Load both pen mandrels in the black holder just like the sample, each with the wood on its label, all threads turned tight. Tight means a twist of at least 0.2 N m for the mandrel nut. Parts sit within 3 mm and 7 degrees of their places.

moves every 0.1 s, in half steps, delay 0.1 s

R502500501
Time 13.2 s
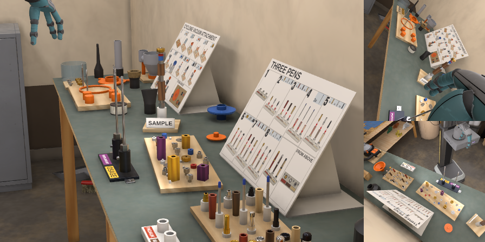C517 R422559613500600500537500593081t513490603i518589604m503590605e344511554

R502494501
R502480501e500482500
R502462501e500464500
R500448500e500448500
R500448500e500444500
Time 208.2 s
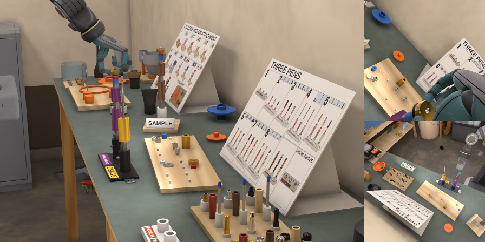C517 R461587637500600500598500521010t514523590i515553591m506538553e380507672

R502498497500526500500
R502498497500526500500
R502498497500520500500
hold
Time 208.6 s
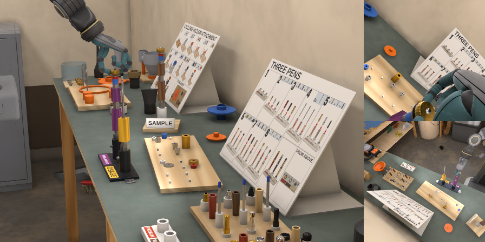C517 R461587637500600500600500508010t513523591i515553591m506538553e378506674

R501498496500506500500
hold
hold
hold
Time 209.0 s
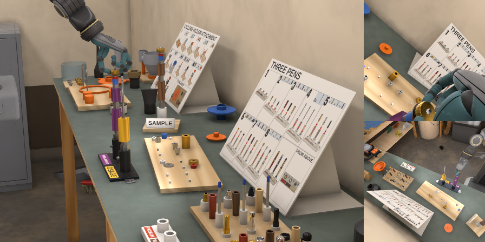C517 R461587637500600500600500502010t513523591i515553591m506538553e377506674

R501500498500500500500
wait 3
Rt502506497i501493497
Rt500501500i500499500
Rt500499500i500501500
Rt500498500i500501500
Rt500498499i500501499
Rt500497499i500502499
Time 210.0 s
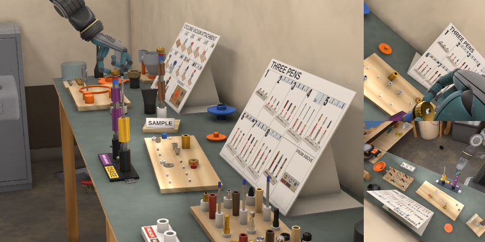C517 R461587637501600500600499502013t513521591i516555592m506538553e377506674

Rt499493500i498509500m500499503
Rt500492500i498510499m500500505
Rt500496500i498507500m500500505
Rt501500500i499502500m500500505
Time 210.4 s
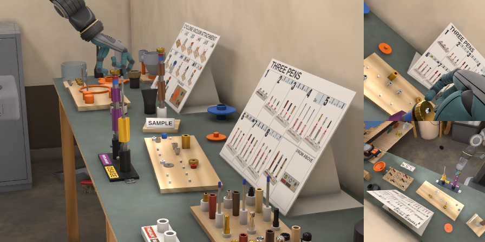C517 R461587637501600500600499502024t512514591i514564591m506537556e377506674

Rm500499504
Ri500499500m500499504
hold
hold
R501500498500486500500
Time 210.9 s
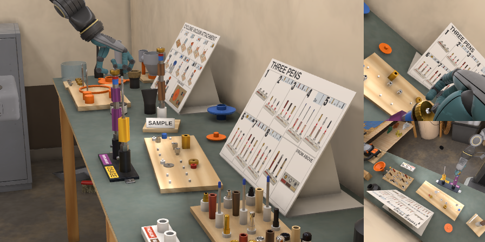C517 R461587637500600500600500502023t513515591i513564591m506536562e377506674

R502498497500472500500
R502498497500460500500
R501498498500458500500
R500500500500470500500
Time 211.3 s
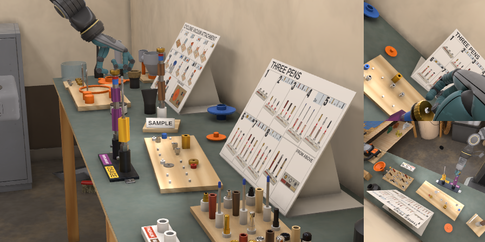C517 R461587637500600500599500514022t513515591i513564591m506536562e379507673

R500500500500484500500
hold
hold
hold
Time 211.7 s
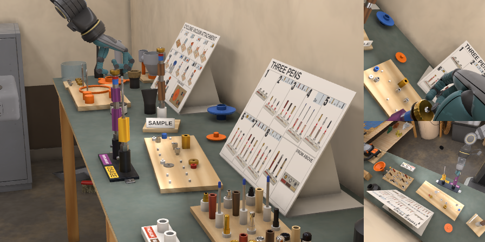C517 R461587637500600500596500527022t513515591i513564591m506536562e380508671

Rt501504500i501495500
hold
Ri500495500
Rt500502500i500495500
Rt500502500i500495500
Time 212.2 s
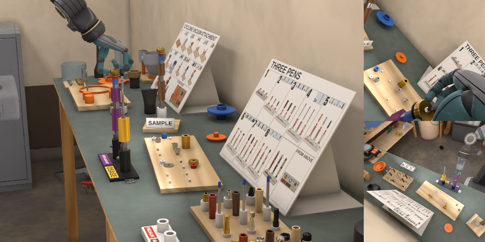C517 R461587637500600500596500527016t514519591i514558591m506536562e380508671

Rt500503500i501495500
Rt500503500i500500501
Rt500499500i500499500
Rt500507497i501492496m500500499
Rt501515493i503484491m500500497
Rt502520490i504481488
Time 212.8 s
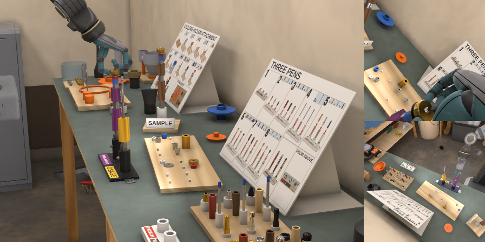C517 R461587637500600500596500527011t514522590i515554591m506536562e380508671

R501498498t502519491m500500497
Rt502520491i504481489m500500497
hold
R503498500500504500500m500500497
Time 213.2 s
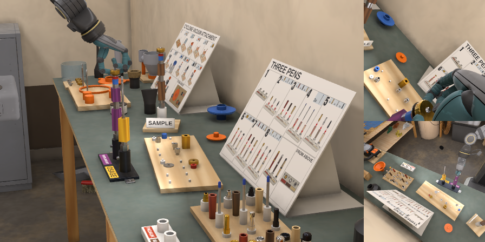C517 R461587637500600500596500527009t515524590i515553591m506536558e380508671

R503498500500512500500
R501498498500518500500
R502498497500522500500i504481488m500500498
R502498497500524500500
